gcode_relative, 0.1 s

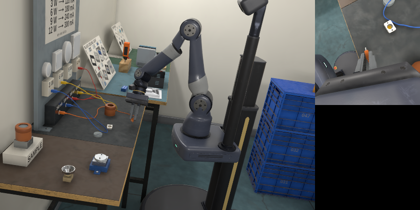R 396 -7 44, 17 48 -86, 94 -33 1, 11. Base. Camera 595 1465 704, -19 -91 -36, -98 16 13

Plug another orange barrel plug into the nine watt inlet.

G91 G1 X1.8 Y-7.7 Z21.0 A0.0 B0.0 C-1.5 S0.0
